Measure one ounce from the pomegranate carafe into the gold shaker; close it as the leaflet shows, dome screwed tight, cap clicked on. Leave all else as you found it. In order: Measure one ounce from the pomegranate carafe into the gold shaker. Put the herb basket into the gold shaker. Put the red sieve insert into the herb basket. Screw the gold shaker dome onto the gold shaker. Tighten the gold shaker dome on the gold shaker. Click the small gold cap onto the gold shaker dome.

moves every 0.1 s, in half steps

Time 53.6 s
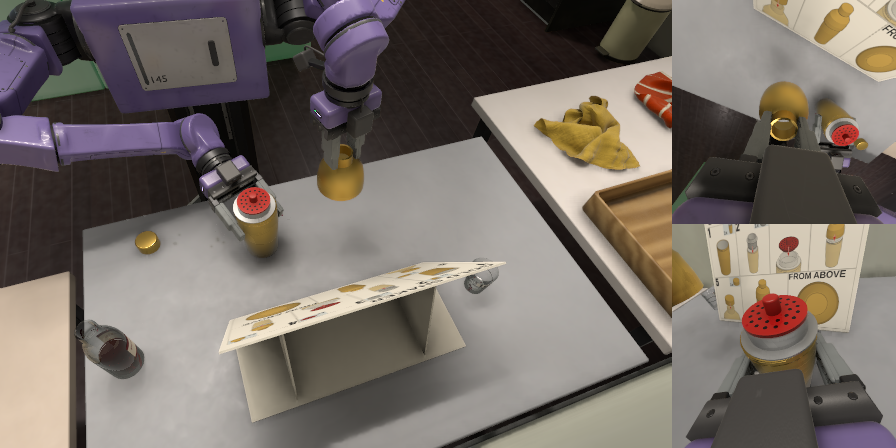C556 R470666360563531429425500434076e362622369 L502630371500600500418501443035e532577449

L367450464499482502500e412448446
L372464466499482502500e415458449
Re496506499 L384480469498482499500e422470454
L402496473498486499500
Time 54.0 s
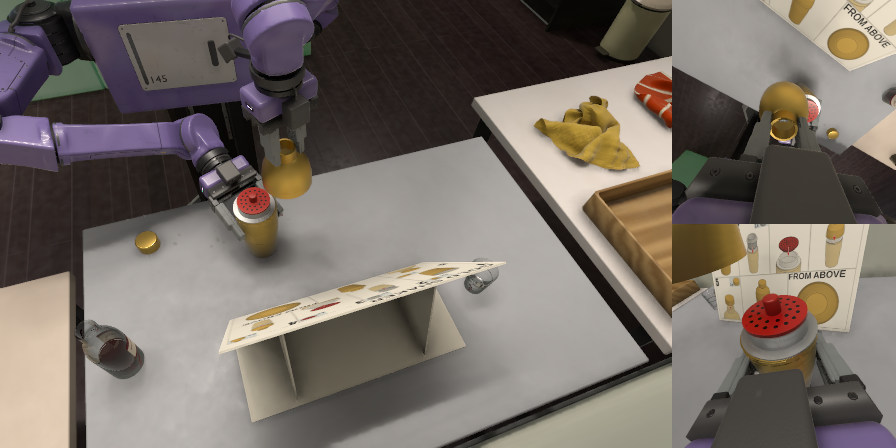C556 R470666360563531429425500434076e361622369 L480623365501600501425501434035e517568440

L421510478499488502500
L444514483499492502500
L466512490
L483506495
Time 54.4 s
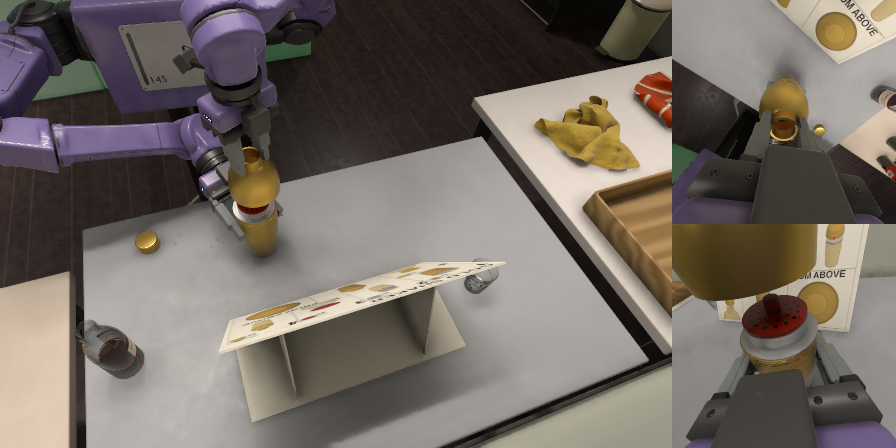C556 R470666360563531429425500434076e361622369 L469625362500600500429501430035e509567435

hold
hold
hold
L500504500
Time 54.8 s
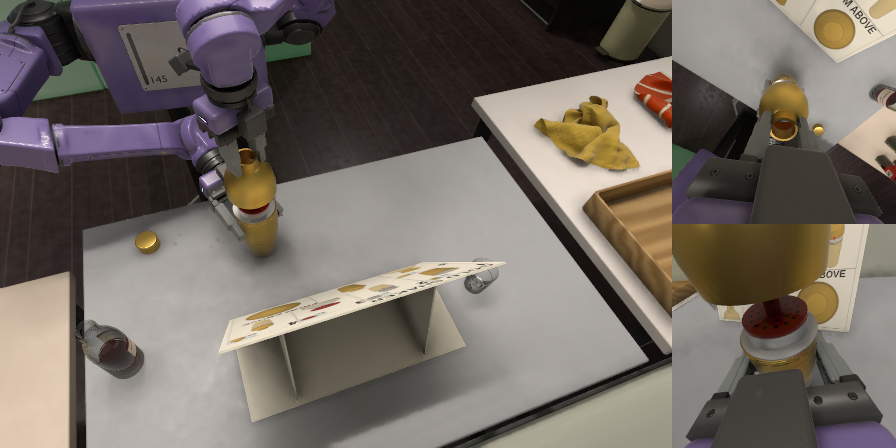C556 R470666360563531429425500434076e361622369 L468625362500600500429500430035e508567435

L500510500
L499522502
L499532502
L499538504
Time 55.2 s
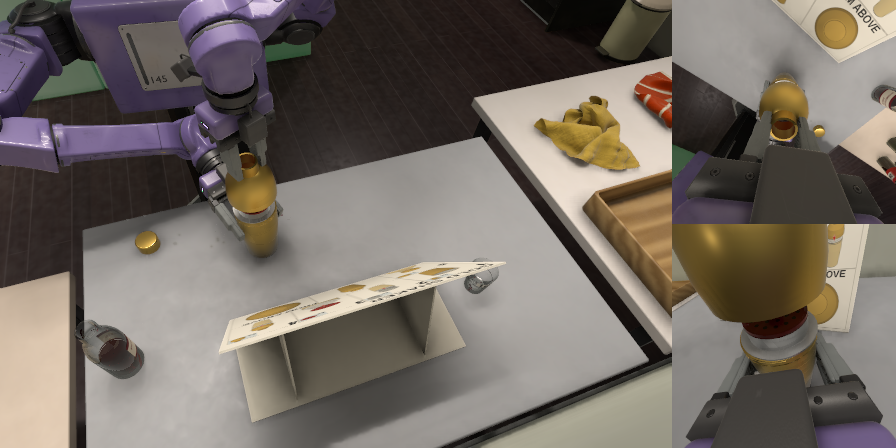C556 R470666360563531429425500434076e361622369 L468629362500600500429500430035e509567434

L498540501e511510491
L498538501
L498534501
L499526502
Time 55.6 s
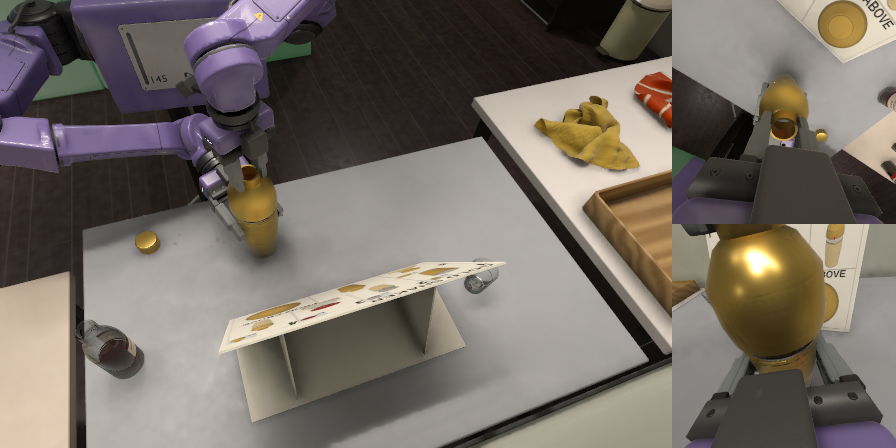C556 R470666360563531429425500434076e361622369 L467636362500600500429500430035e510569433

L499520502
L499514502
L500510500
L500508500
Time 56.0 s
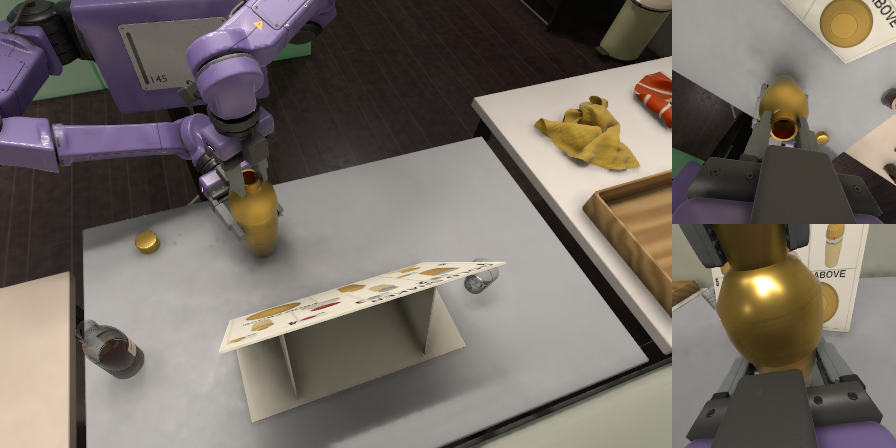C556 R470666360563531429425500434076e361622369 L467638362501600500429501429035e510569432

hold
hold
L500504500
L500500500
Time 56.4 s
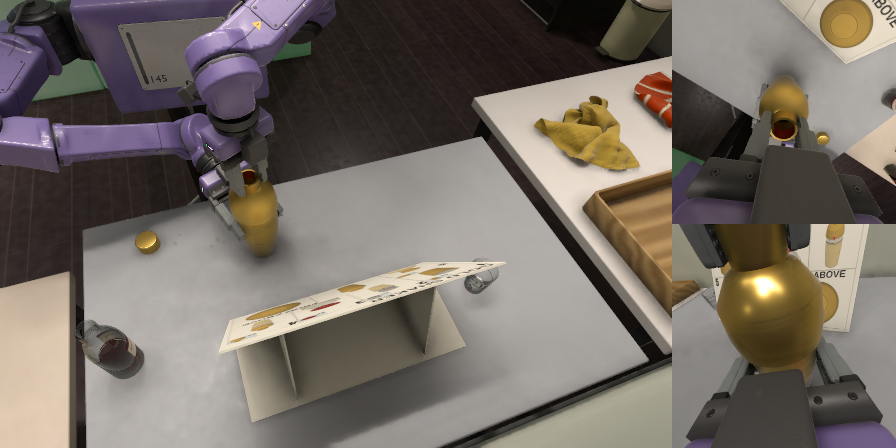C556 R470666360563531429425500434076e361622369 L467638362501600500429501429035e510569432

L500498500
L502494501
hold
L501496502
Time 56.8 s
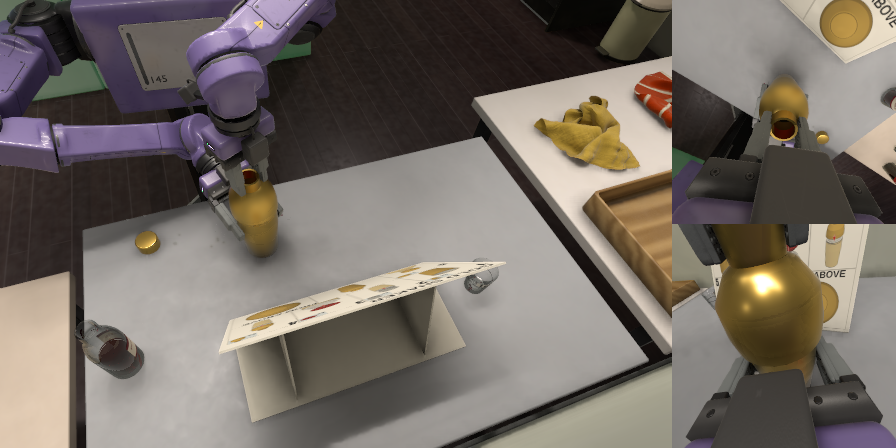C556 R470666360563531429425500434076e361622369 L467638362500600500429500430035e511569433

L499502502
L499508502
L500508500
L502508501
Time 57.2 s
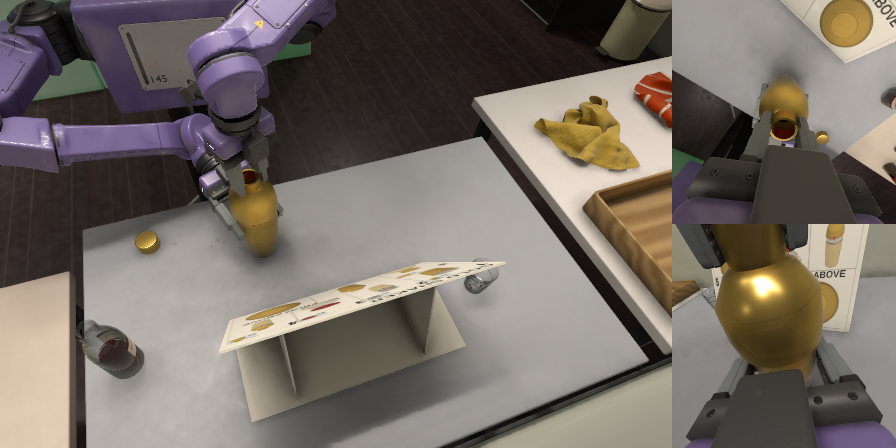C556 R470666360563531429425500434076e361622369 L467638363500600500429500430035e511569433

hold
hold
L502504499
L502500499
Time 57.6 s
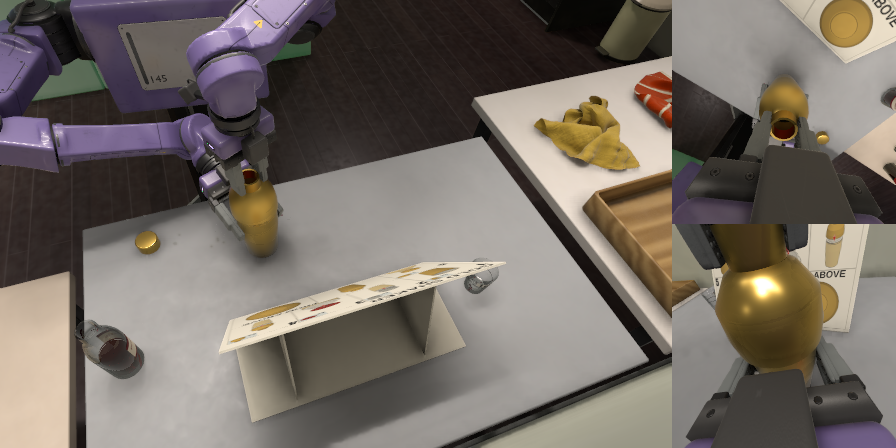C556 R470666360563531429425500434076e361622369 L467638363500600499429500430035e511569433

L502498501
L502494501
hold
hold
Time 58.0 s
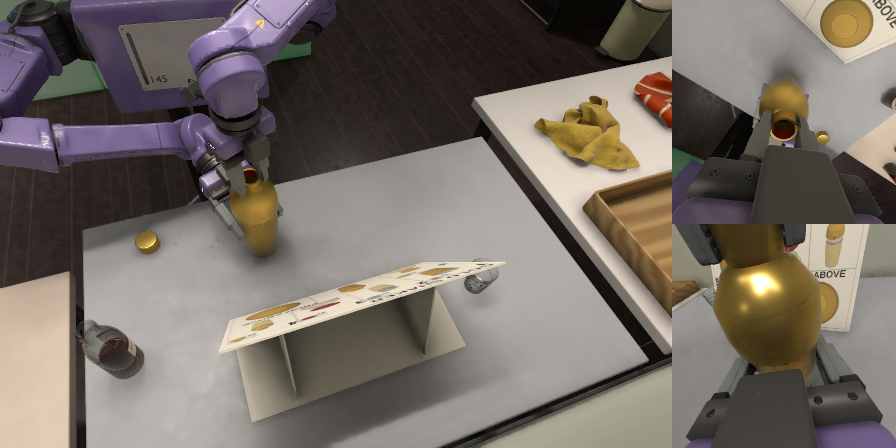C556 R470666360563531429425500434076e361622369 L468638363500600500429500430035e511569433

L499504502
L500508500
L500510500
L500508500
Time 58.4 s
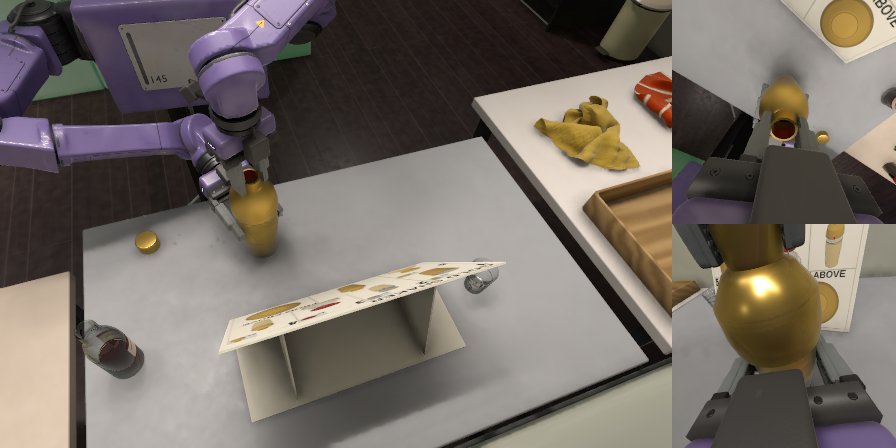C556 R470666360563531429425500434076e361622369 L467638363500600500429500430035e511569433

hold
hold
hold
L500504500
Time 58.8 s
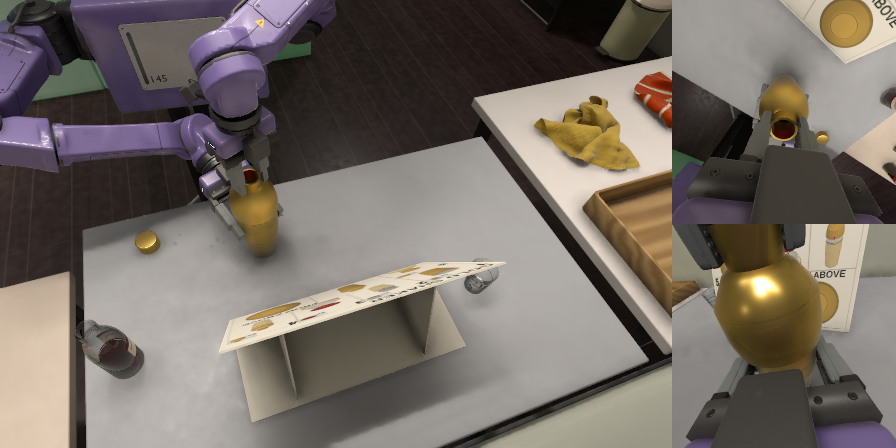C556 R470666360563531429425500434076e361622369 L467638363500600499429499429035e511569433

L500502500
L500498500e503506497
L500494500
hold
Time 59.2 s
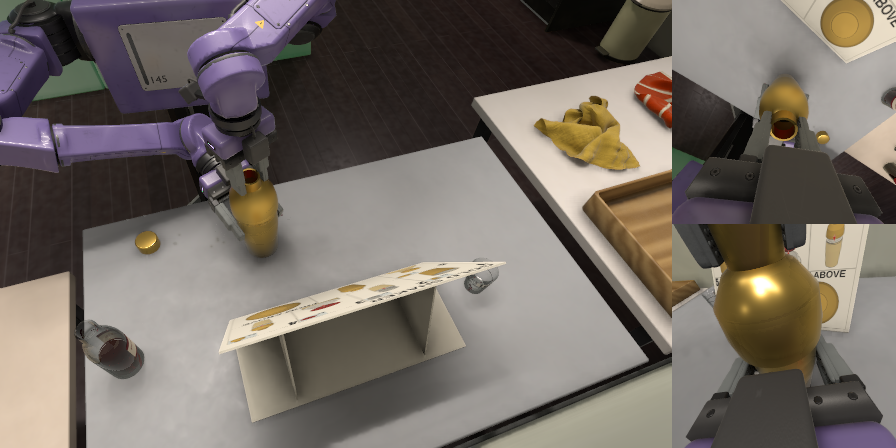C556 R470666360563531429425500434076e361623369 L467638363500600500429500430035e511569433

L499496498
L498504499
L498508499
L500508500
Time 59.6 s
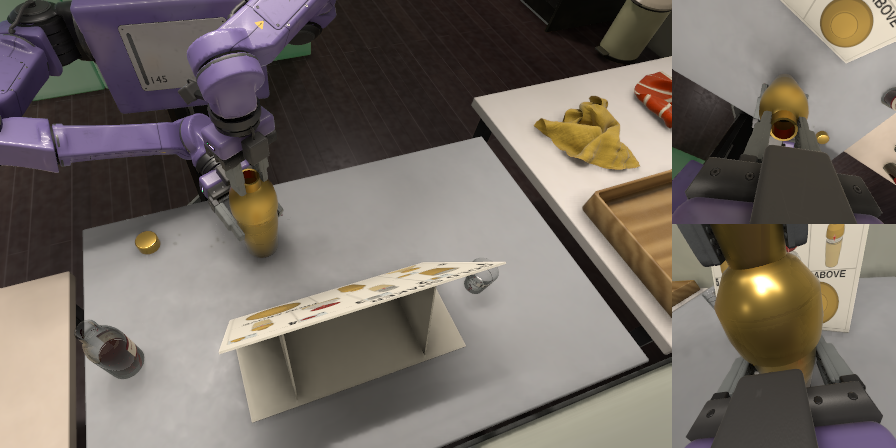C556 R470666360563531429425500434076e361622369 L467638362500600500429500430035e511570433

L500506500
hold
hold
L500504500
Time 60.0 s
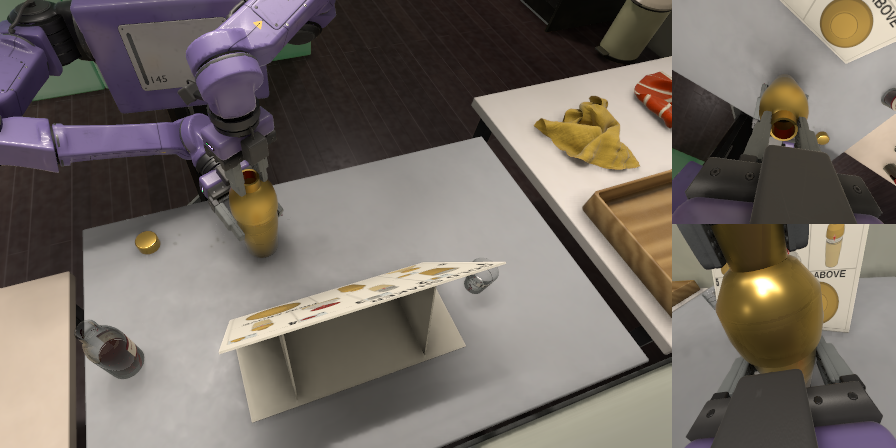C556 R470666360563531429425500434076e361622369 L467638363501600500429500430035e511569433

L502500501
L502496501
L502494501
hold
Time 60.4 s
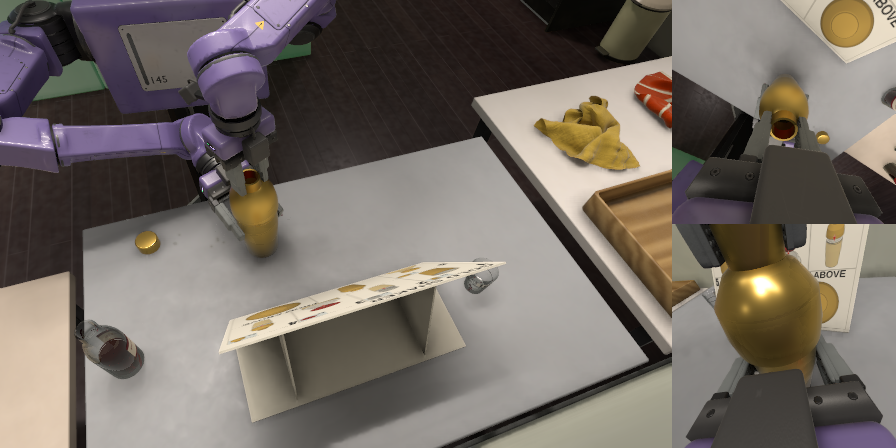C556 R470666360563531429425500434076e361623369 L467638363500600500429500430035e511569433

L500498500
L500504500
L500508500
L500508500
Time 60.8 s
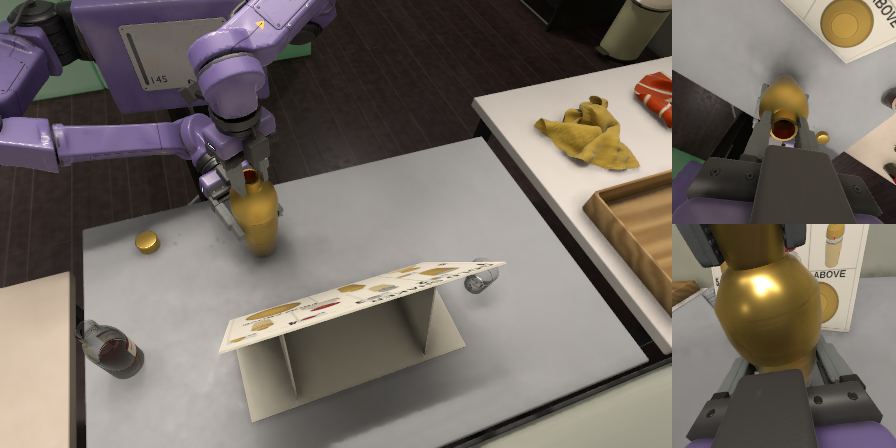C556 R470666360563531429425500434076e361623369 L467638363500600500429500430035e511569433

L500506500
hold
hold
hold
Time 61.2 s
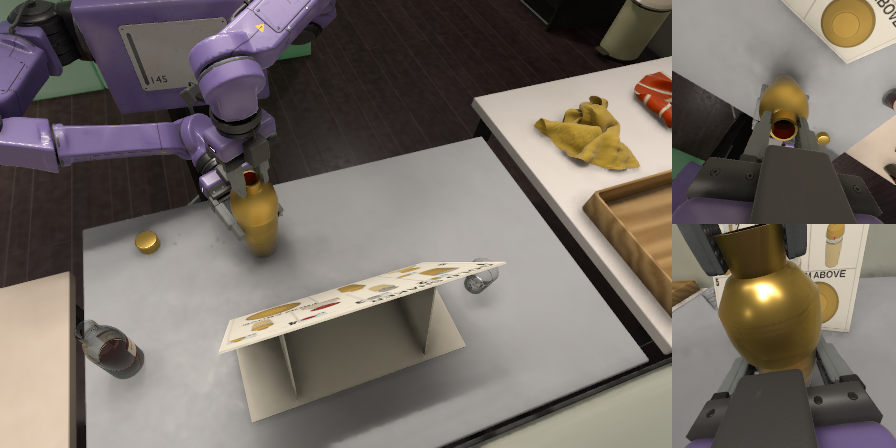C556 R470666360563531429425500434076e361623369 L467639363500600500429500430035e511570432

hold
L500504500
L500508500500502500500
L500510500500514500500
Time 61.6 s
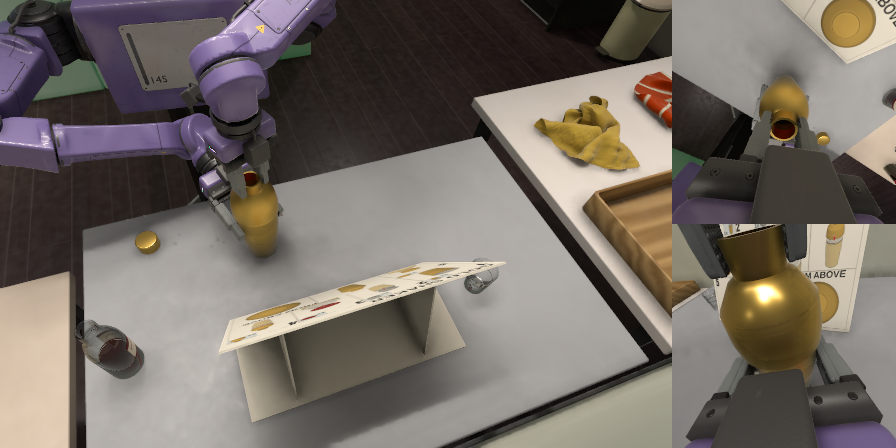C556 R470666360563531429425500434076e361623369 L467640362500600500429500430035e511570432

L500508500500534500500
L500508500500572500500
L500506500500606500500
L500504500500628500500
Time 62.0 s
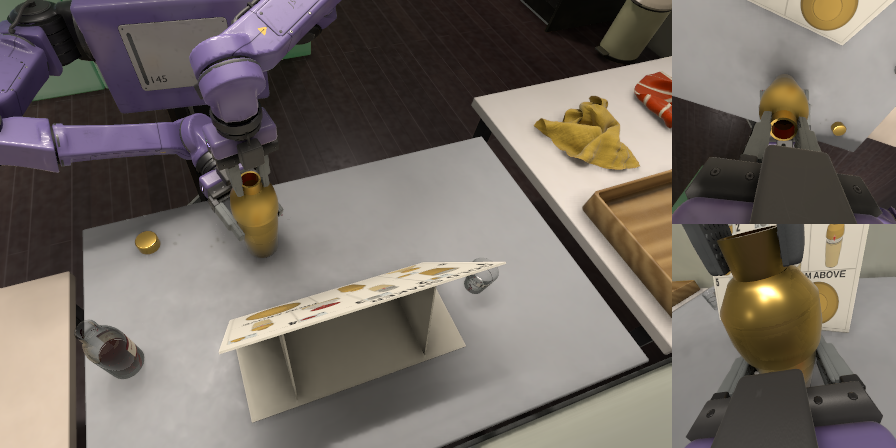C556 R470666360563531429425500434076e361623369 L468640362500600500409500460035e514573431

L500504500500634500500
L500502500500634500500
L500502500500636500500
L500502500500636500500
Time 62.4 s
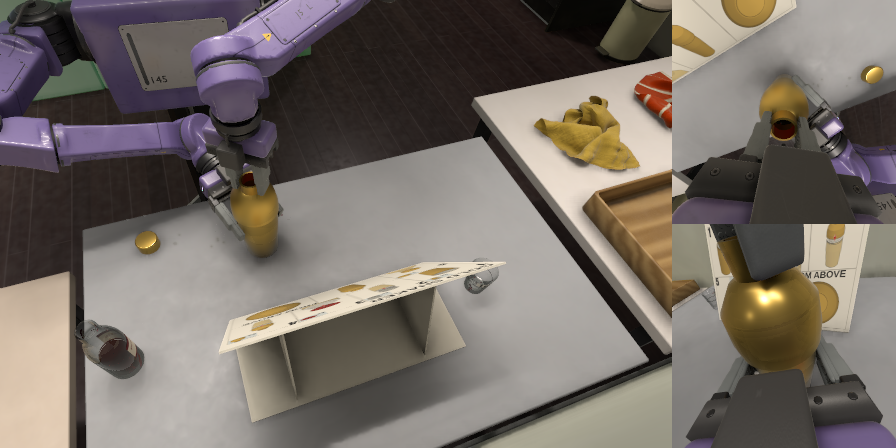C556 R470666360563531429425500434076e361622369 L468640362500600500408500539035e520579428

L500502500499636502500
L500502500499634502500
L499504502499634502500
L499504502502634501500
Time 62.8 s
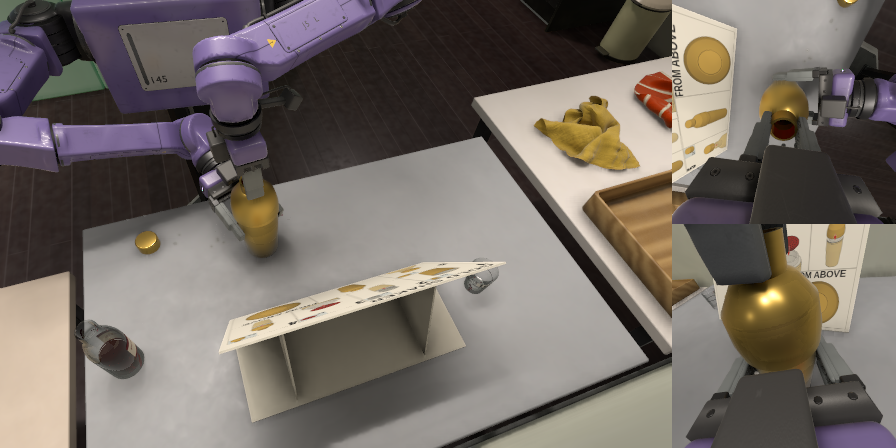C556 R470666360563531429425499434076e361622369 L468640362500600500467500595035e524586425

L499502502502634501500
L500502500502634501500
L500502500501634502500
L499502502501634502500
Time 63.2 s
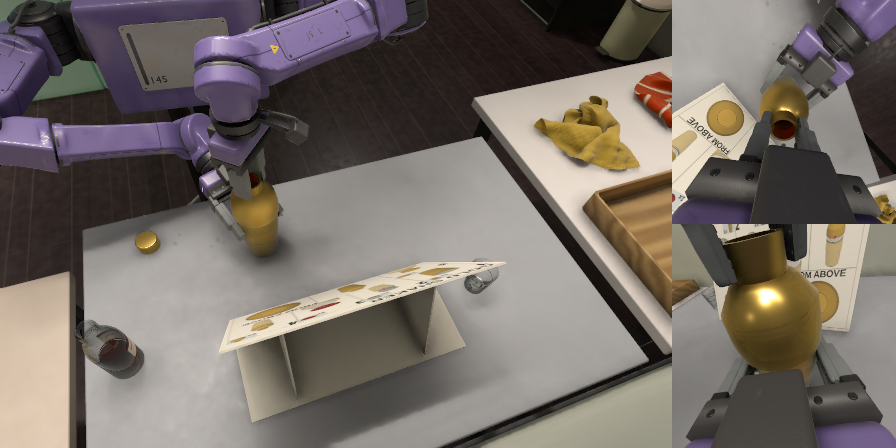C556 R470666360563531429425500434076e361622369 L468640362501600500548500588035e526593422

L499502502502634501500
L499502502502634501500
L500502500502634501500
L500502500502634501500
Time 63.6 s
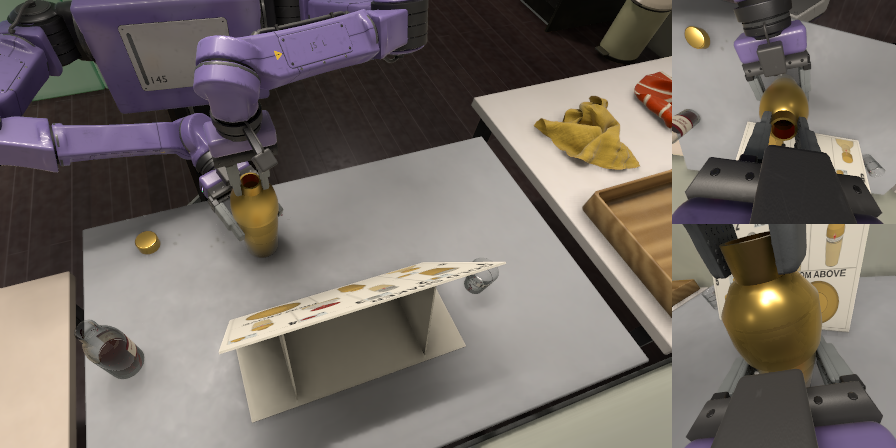C556 R470666360563531429425500434076e361622369 L468640362500600499597500525035e528600419

L500504500502634501500
L498502501502634501500
L498502501502634501500
L498502501502634501500
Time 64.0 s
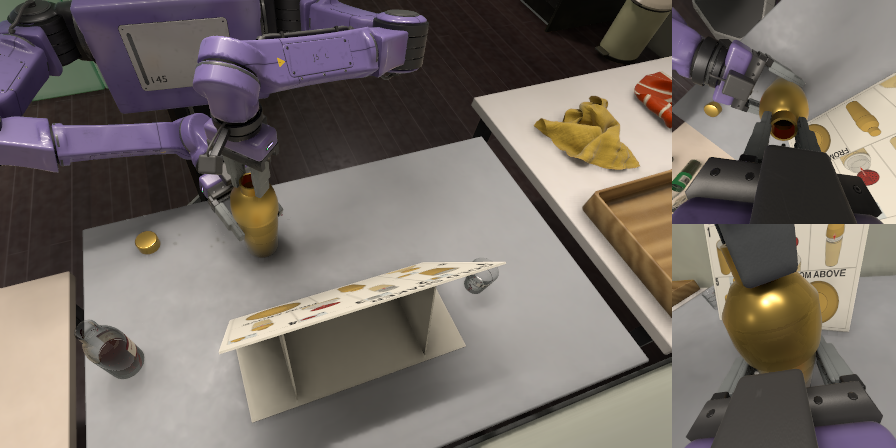C556 R470666360563531429425500434076e361622369 L468640362500600499584500445035e528607416

L499502502502634501500
L500502500502634501500
L500502500500630500500
L498502499500610500500
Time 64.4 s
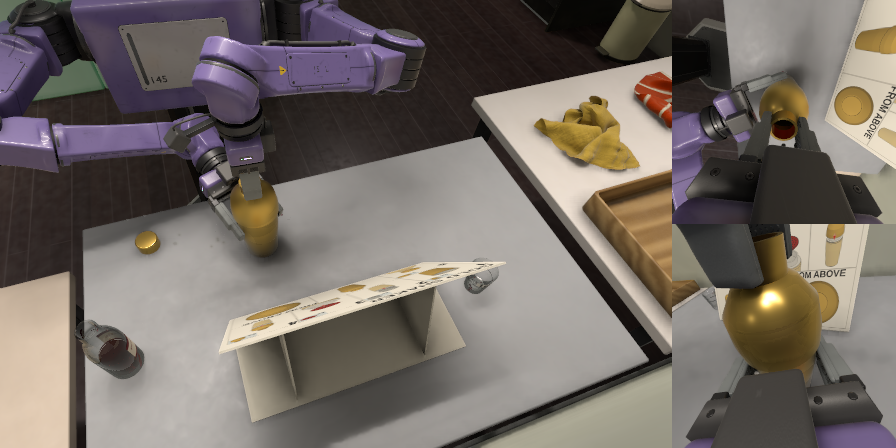C556 R470666360563531429425500434076e361622369 L468640362500600500517500401035e527614414

L498504501500586500500
R500500500500500500500 L498502501500550500500
hold
hold
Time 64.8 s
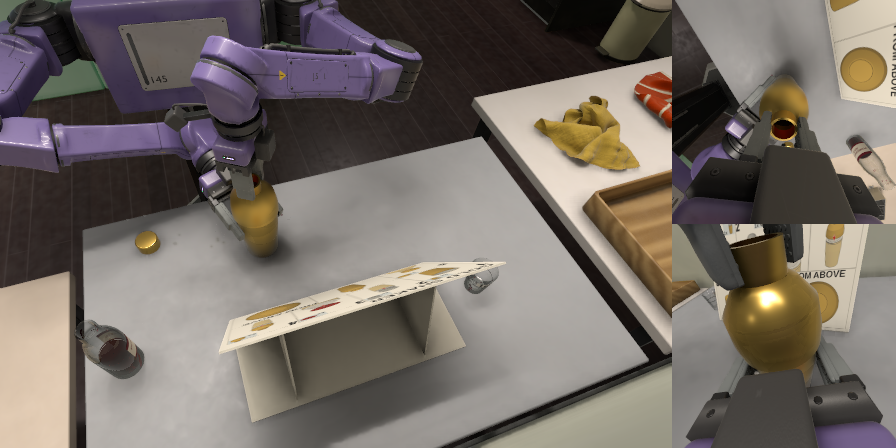C556 R470666360563531429425500434076e361623369 L468640362500600500478500403035e527618412

hold
L498502499500500500515
L498502499500492500500
L500500500500458500500e501490502
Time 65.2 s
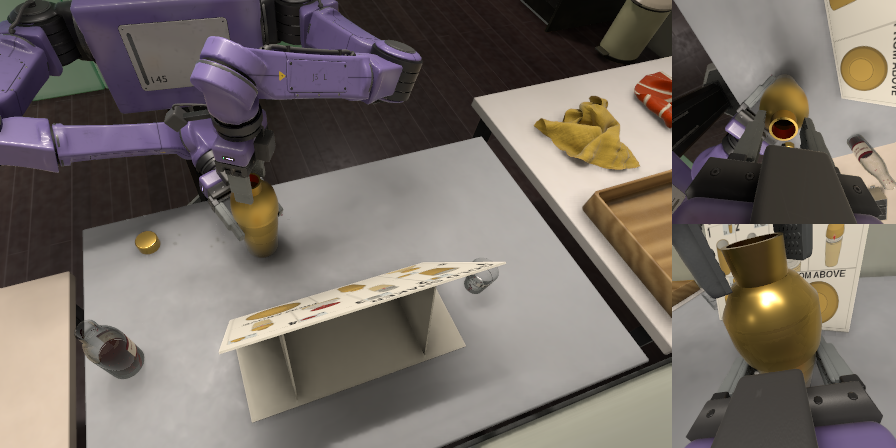C556 R470666360563531429425500434076e361622369 L468641362500600500478500402050e527618412

L499498502500416500500
L499498502500388500500
L500500500500378500500
L501500498500376500500e506454516
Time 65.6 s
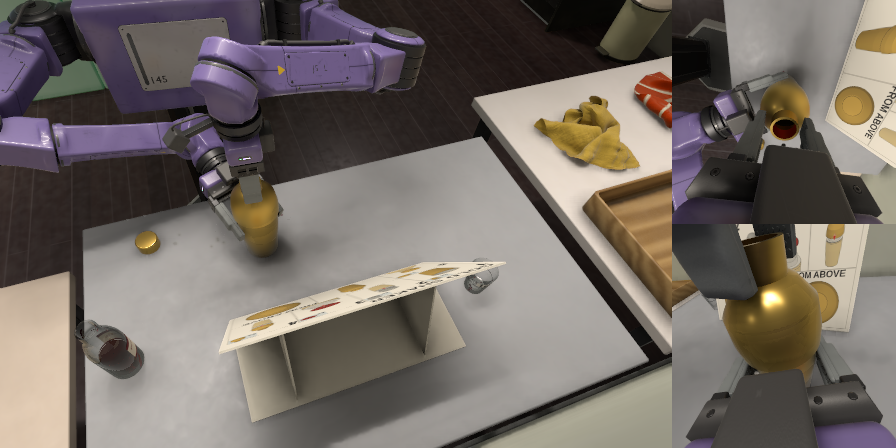C556 R470666360563531429425500434076e361622369 L467641363500600500535500406050e528612415

L500500500500376500500
L500498500500376500500e502458515
L500498500500376500500
L500498500500378500500
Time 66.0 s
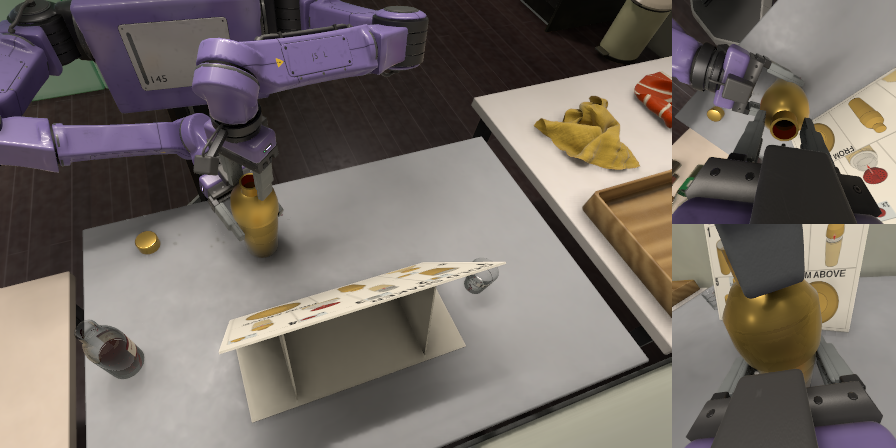C556 R470666360563531429425500434076e361622369 L467641363500600500590500457050e528604417

L500500500500378500500e497458518
L500500500500378500500
L500500500500376500500
L500498500500376500500e490456518
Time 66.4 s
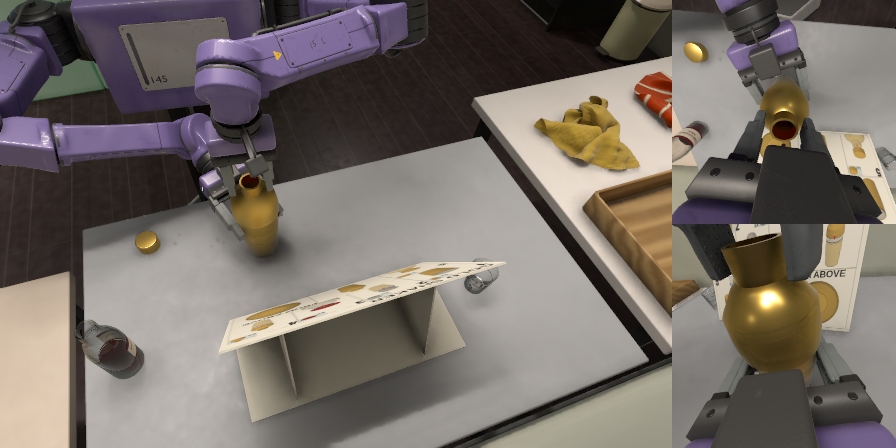C556 R470666360563531429425500434076e361622369 L468641362500600500595500531050e527596421

L500498500500376500500
L500500500500378500500
L500500500501378498500e482458518
L500500500501378498500
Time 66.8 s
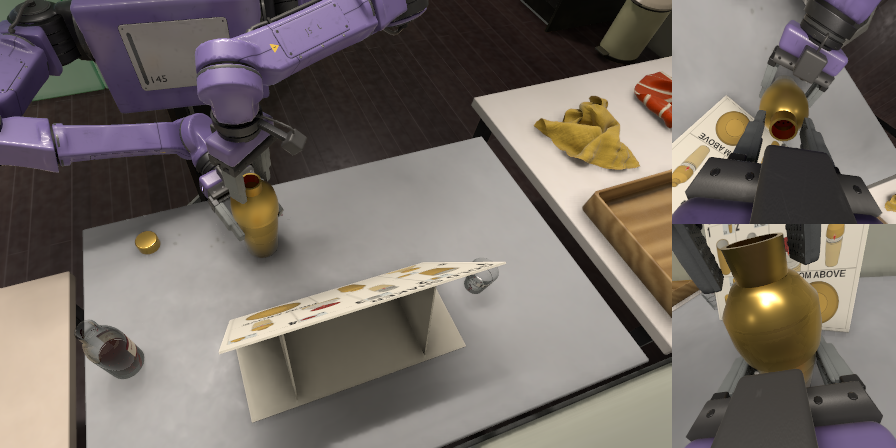C556 R470666360563531429425500434076e361622369 L467641363500600500547500588050e524588424

L500500500500376500500
L501498498500376500500e477456520
L500498500500376500500
L500498500500378500500e471460519
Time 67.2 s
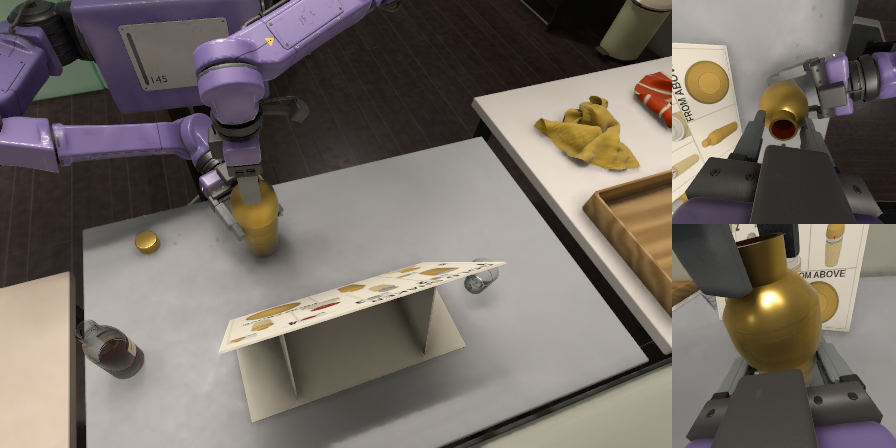C556 R470666360563531429425500434076e361622369 L467641362500600500473500596050e520580427

L500500500500380500500
L500500500500396500500
L502500501500418500500e475472513
L502500501500450500500
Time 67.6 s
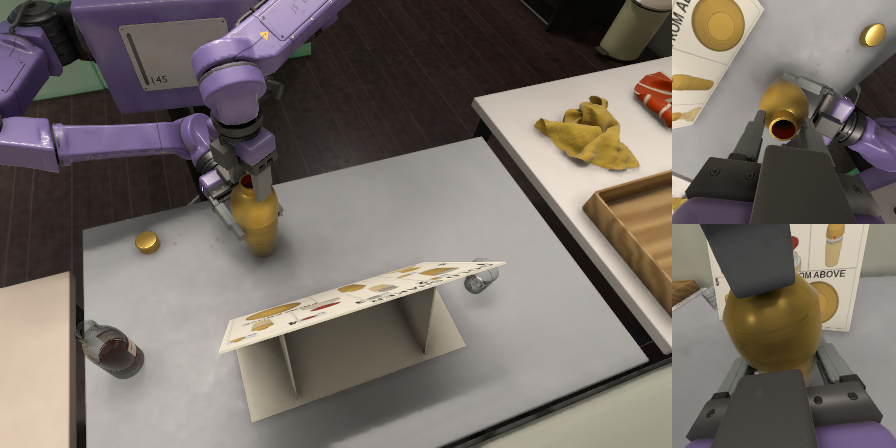C556 R470666360563531429425500434076e361622369 L467641362500600500420500560050e515573431

L502500501500478500460
L500500500500494500460
L500500500500500500463
hold
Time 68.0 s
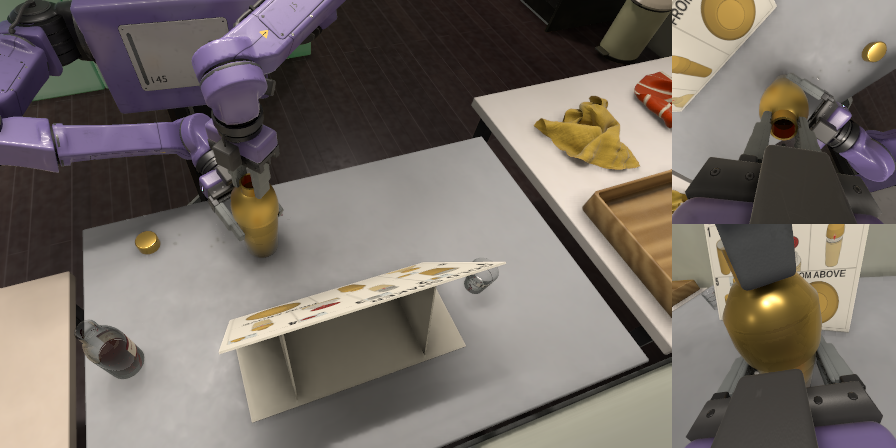C556 R470666360563531429425500434076e361622369 L468641363500600500414500551035e514572431

hold
hold
L500500500500514500500
L500502500500536500500
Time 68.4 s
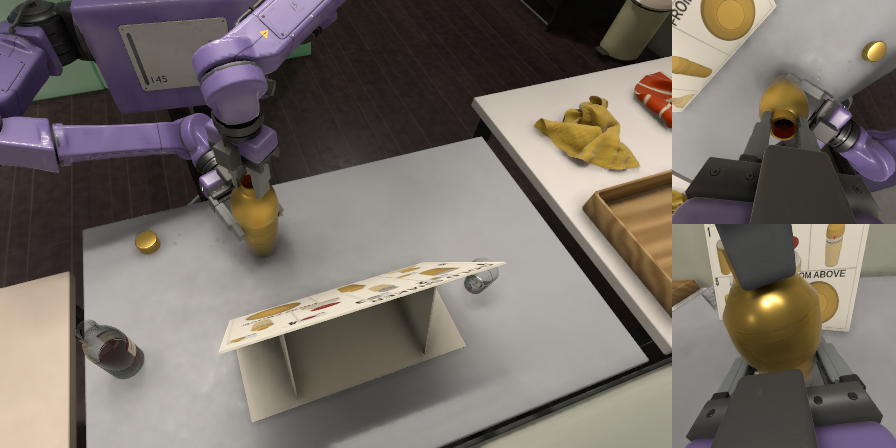C556 R470666360563531429425500434076e361622369 L468641363500600500415500553035e514573431

L500504500500564500500
L500506500500592500500
L500506500500610500500
L498504499500618500500
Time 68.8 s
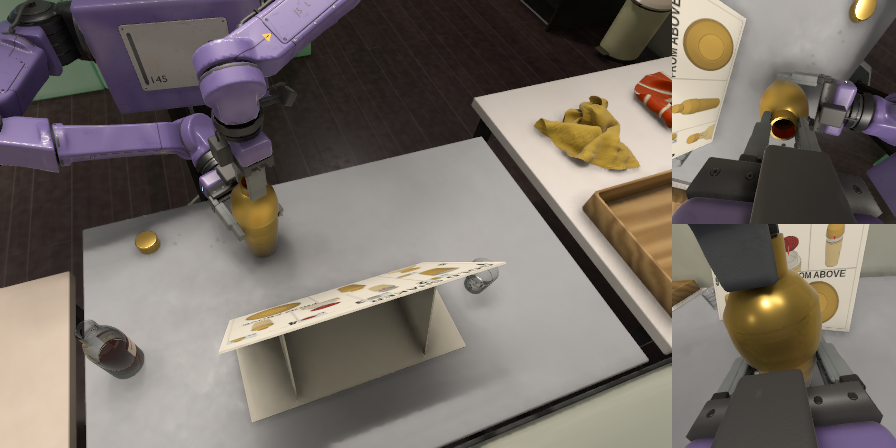C556 R470666360563531429425500434076e361622369 L468641363500600500450500586035e518577429

L498504499500620500500
L498504499500620500500
L500504500500620500500
L500502500500620500500
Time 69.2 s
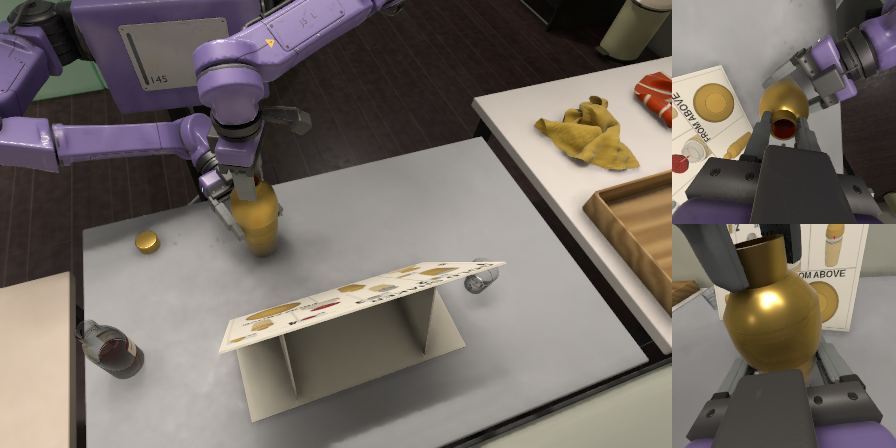C556 R470666360563531429425500434076e361622369 L468641362500600500520500598035e522583426

L500502500500620500500
L500504500500620500500
L498504501500620500500
L499502502500620500500
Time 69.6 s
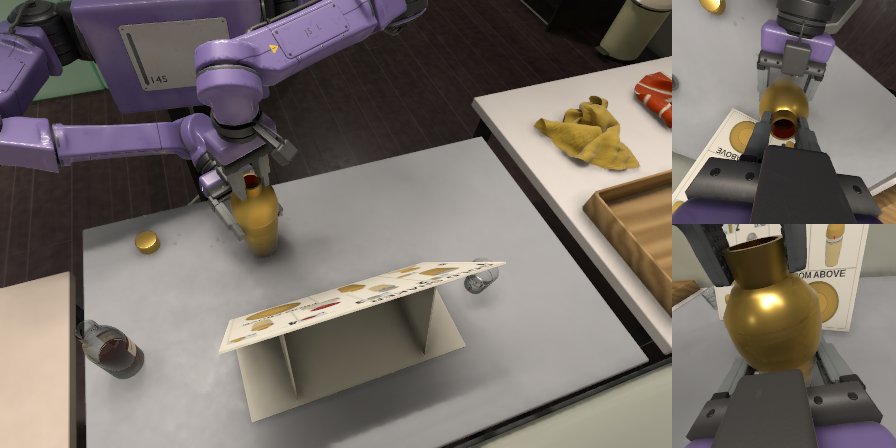C556 R470666360563531429425500434076e361622369 L468641362500600500581500559035e525589423

L499502502500620500500
L500504500500620500500
L500504500500618500500
L500502500500618500500
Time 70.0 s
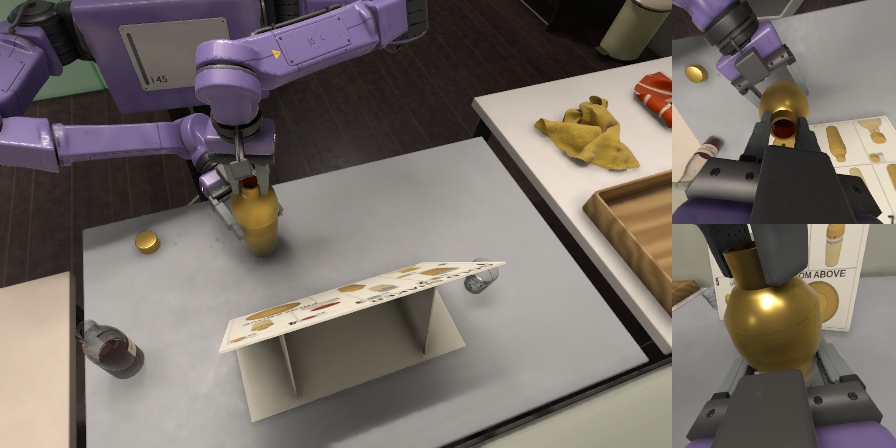C556 R470666360563531429425500434076e361622369 L468641362500600500600500490035e527596421

L499502502500616500500
L499502502500608500500
L499504502500596500500
L500504500502582501500
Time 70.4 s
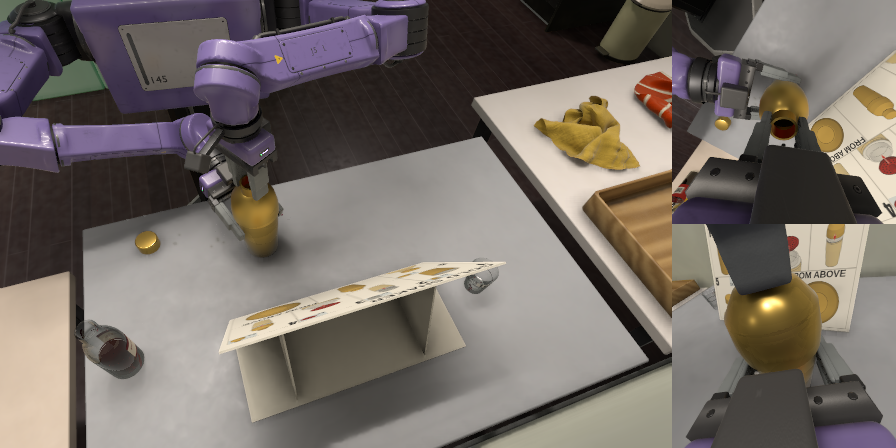C556 R470666360563531429425500434076e361622369 L468641362500600500572500430035e528601418

L500502500502570501500
L500504500502558501500
L499504502500548500500
L499504502500538500500
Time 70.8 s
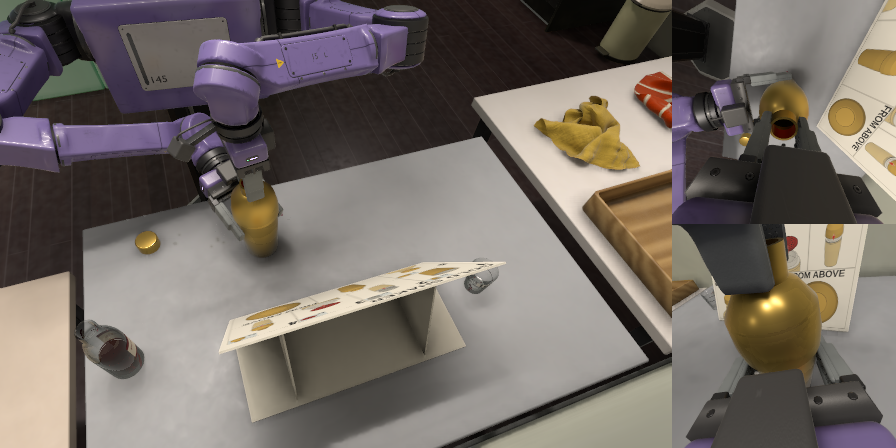C556 R469666359561531427424500435076e362623369 L467641362500600500543500410035e528605417

L501504502502532501500
R502500501
hold
hold
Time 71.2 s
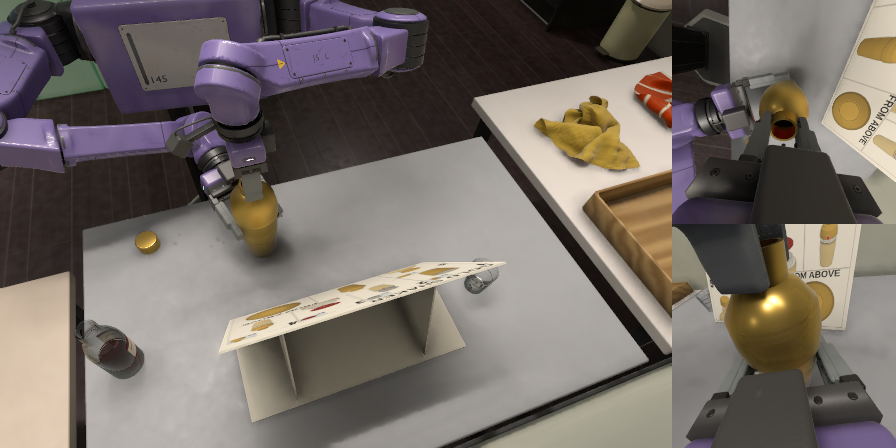C556 R469666359560531426422500437076e363624369 L468641362500600500534500406035e528606417

R501498502500490500518 L499502502501512498531
R498498506 L499498502
R486494519 L504484501
R473492534 L511468503
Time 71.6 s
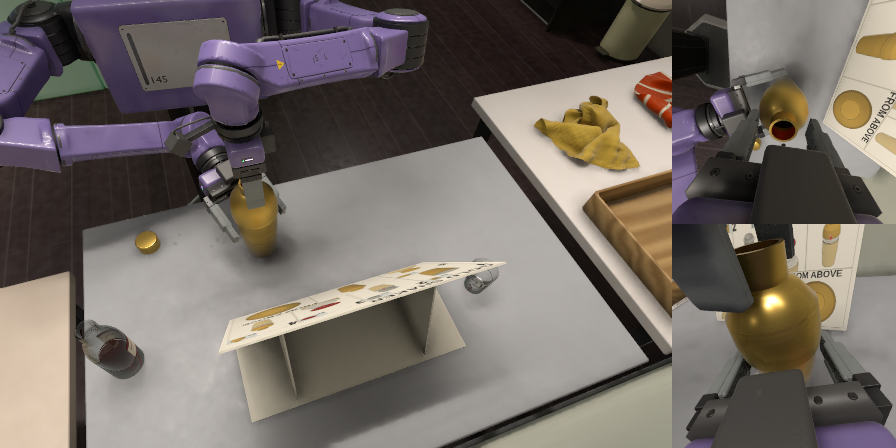C556 R469665360562531428424500435094e361623369 L468641362500600500531500405066e528605417

R458488550 L533456508
R447486557502500501500 L556454515
R438490552509502505500 L586458520
R430498537519504512476 L610468525e553502560
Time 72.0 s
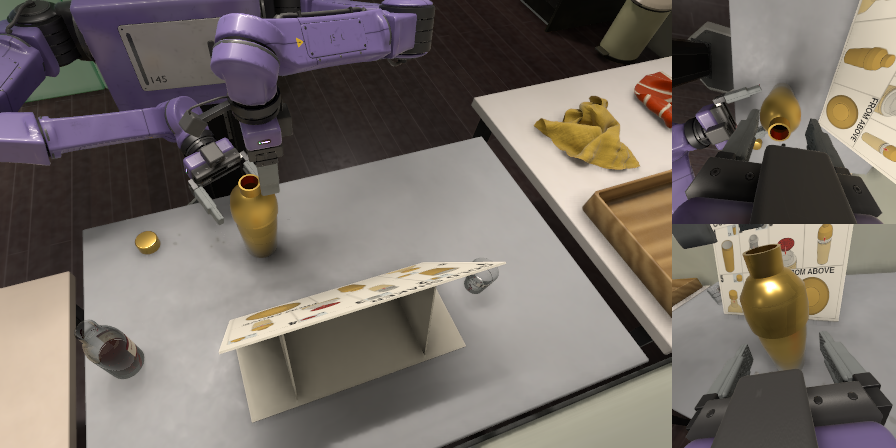C556 R460663369562533429425500434094e355622369 L476633364500600500529500404066e532602422

R419510513535508523500 L625474527e559512568
R408520493548512533500 L631480531
R400528478560514543500e406452528 L629480530
R394532472567514547500e412460534 L621482528
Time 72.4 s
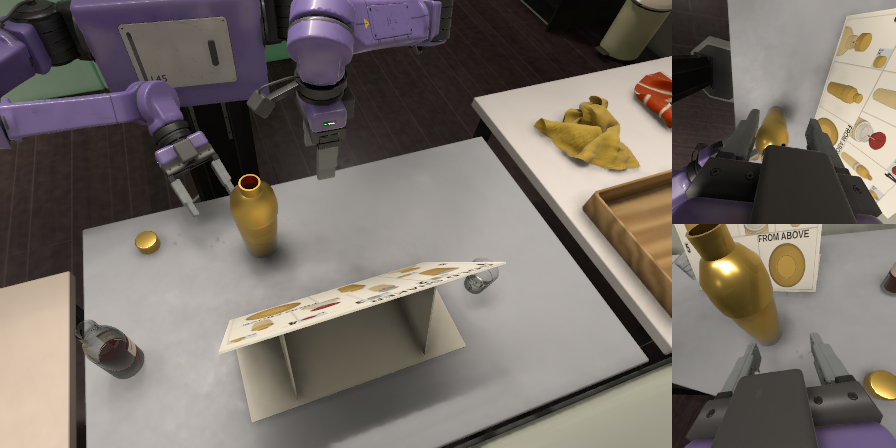C556 R445666370550560437421503439070e341616372 L499629370500600500529500404066e542604435

R390530469571516549500e425468534 L604484523
R390526469574516547500e443470531 L585488517
R395524473572516547500e462476522 L561492512
R403520475566514543500e481486513 L539496508
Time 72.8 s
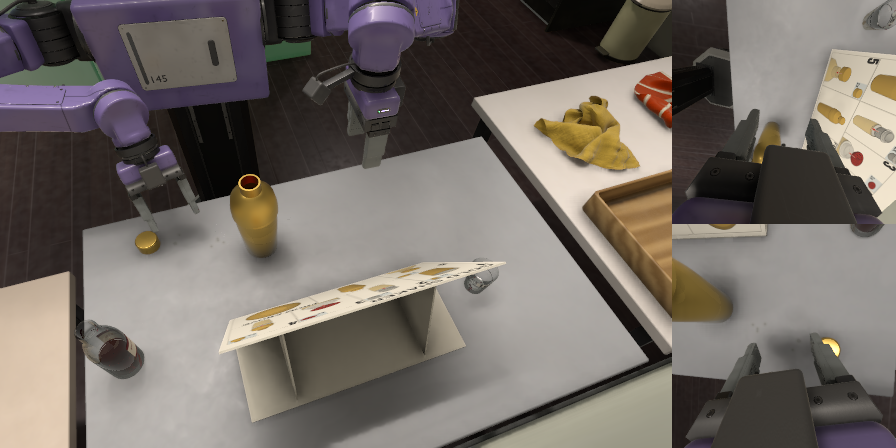C556 R425671364524591467415503448070e329611378 L515626373500600500529500404066e547606443

R416516481557512538500e494492505 L520498504
R432510484547510531500
R451506489533508522500
R469504493521506515500
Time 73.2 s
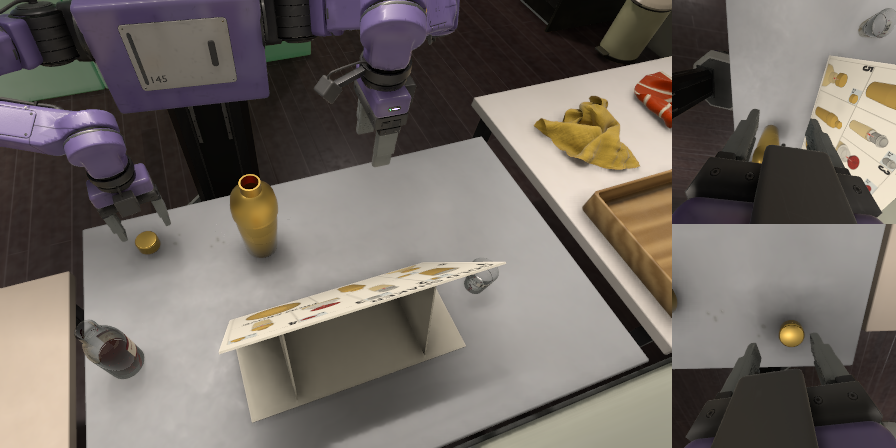C556 R412673361504600496411501455070e328610379 L518626374500600500529500404066e547606444

R484502497510502507500
hold
hold
hold
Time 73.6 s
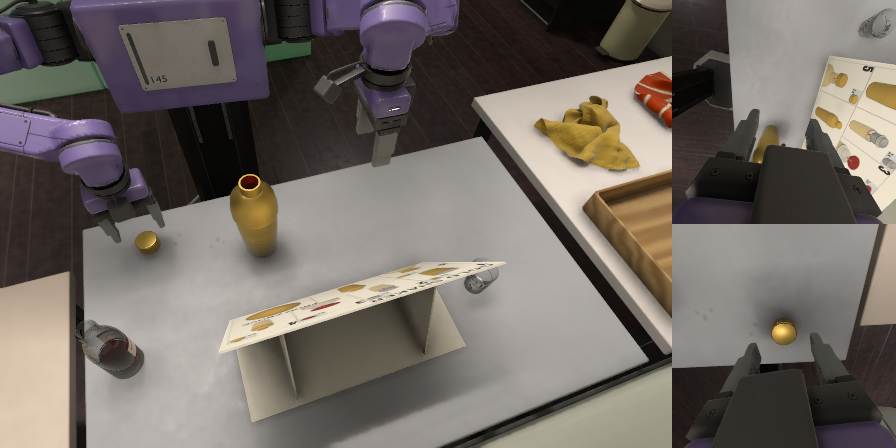C556 R410674361500600500411500455070e329609379 L518626374500600500529500404066e547606444

R500508500
R500516500
R500532500
R500542500
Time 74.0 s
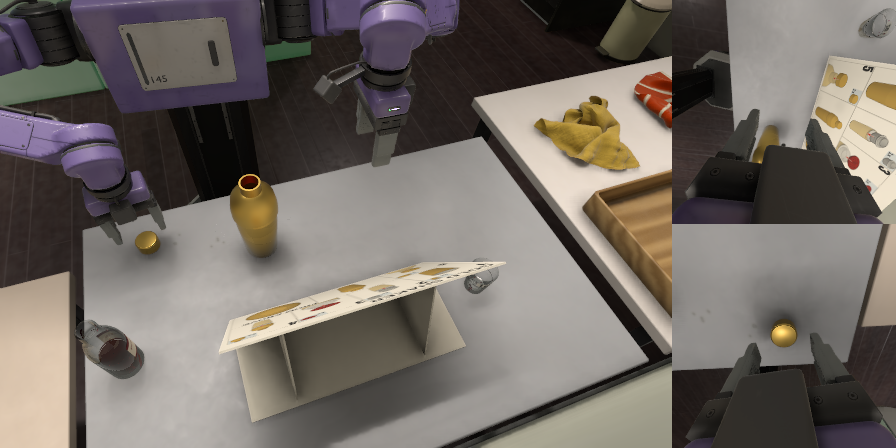C556 R410676361500600500411500455070e329610378 L518626374500600500529500404066e547606444

R500548500e504526493
R500546500e504530493
R500536500
R500524500
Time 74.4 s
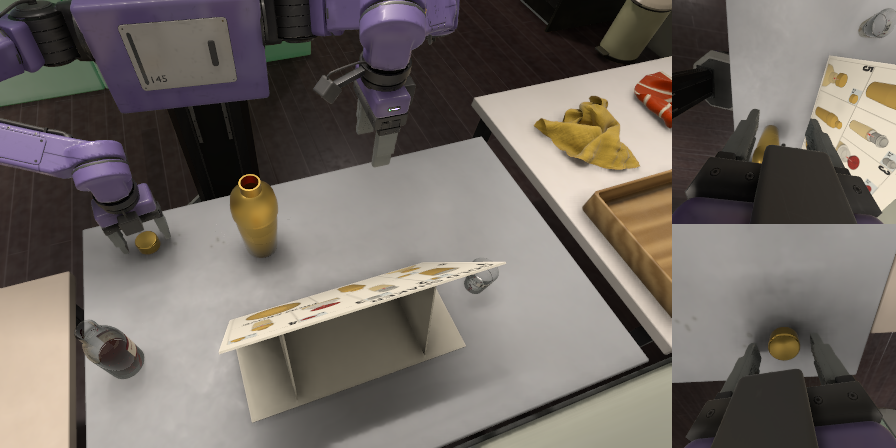C556 R411684361500600500411500455070e329615377 L518626374500600500529500404066e547606444

hold
hold
hold
R500500500500500500460
